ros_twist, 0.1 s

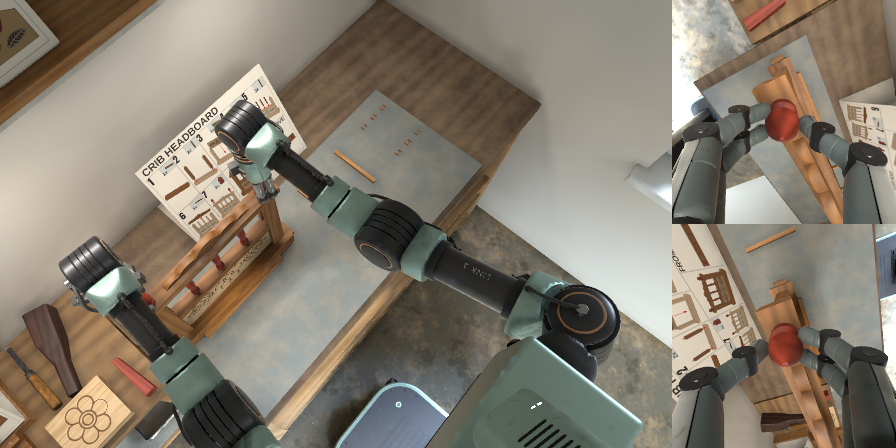R 697 -167 371, 0 0 -100, -95 30 0, 25, tips 0 -22 146, 12 21 147, -12 20 147. L 697 162 373, 0 0 -100, 87 -49 0, 26, tips 0 22 146, 12 -20 147, -12 -21 147. Base. Camera 249 99 1415, 24 -27 -93, -76 -66 0

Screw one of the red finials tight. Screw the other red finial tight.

right_twist: {linear: {x: -0.005, y: -0.004, z: -0.005}, angular: {x: -0.03, y: -0.02, z: -0.22}}
right_gripper: {position: 0.009}
right_thumb: {thumb_x: 0.000, thumb_y: 0.052, thumb_z: -0.026}
right_index: {index_x: 0.000, index_y: -0.029, index_z: -0.017}
right_middle: {middle_x: 0.000, middle_y: -0.027, middle_z: -0.017}
left_twist: {linear: {x: -0.001, y: 0.002, z: -0.005}, angular: {x: 0.00, y: 0.01, z: -0.26}}
left_gripper: {position: 0.009}
left_thumb: {thumb_x: 0.000, thumb_y: -0.089, thumb_z: -0.037}
left_index: {index_x: 0.000, index_y: 0.061, index_z: -0.027}
left_middle: {middle_x: 0.000, middle_y: 0.064, middle_z: -0.023}
cmd_vel: {linear: {x: 0.000, y: 0.000}, angular: {z: 0.00}}
